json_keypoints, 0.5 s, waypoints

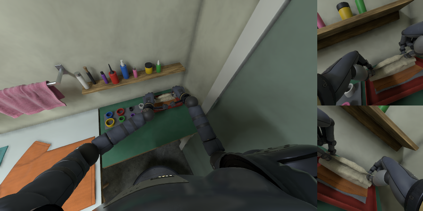R 617 -239 66, 48 10 -87, 87 6 48, 0, tips 15 46 123, 16 59 124, 7 45 62, -10 43 56, -22 42 51. L 603 -101 65, 47 -34 -81, -87 -6 -48, 0, tips 17 -39 125, 18 -53 126, 6 -45 63, -10 -43 56, -22 -42 51. Base. Camera 122 -17 652, 58 -14 -81, -23 -97 0
{"right": {"points": [559.7, -250.8, 170.8, 608.2, -239.2, 61.2, 625.7, -238.1, 70.9], "thumb": [15.0, 45.8, 122.6], "index": [15.9, 59.2, 123.9], "middle": [6.6, 44.9, 62.4], "ring": [-10.0, 43.1, 55.8], "little": [-22.0, 42.0, 50.7]}, "left": {"points": [546.4, -60.2, 162.3, 594.7, -101.5, 60.0, 612.2, -100.3, 69.7], "thumb": [16.6, -39.4, 125.0], "index": [18.3, -53.4, 126.3], "middle": [6.5, -45.0, 62.5], "ring": [-10.5, -42.9, 55.8], "little": [-22.1, -41.8, 50.6]}, "base": [0.0, 0.0, 0.000]}

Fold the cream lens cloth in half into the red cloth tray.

{"right": {"points": [560.3, -251.7, 168.3, 597.3, -240.6, 54.3, 615.7, -239.4, 62.1], "thumb": [18.0, 64.1, 113.8], "index": [19.3, 42.0, 116.4], "ring": [-10.2, 43.3, 55.7], "little": [-21.6, 42.0, 50.6]}, "left": {"points": [546.6, -61.6, 158.3, 584.1, -103.5, 51.8, 602.6, -102.2, 59.7], "thumb": [16.4, -52.5, 120.6], "index": [19.2, -38.8, 121.2], "middle": [6.5, -44.7, 62.6], "ring": [-10.7, -43.2, 55.6], "little": [-21.6, -41.4, 50.5]}}
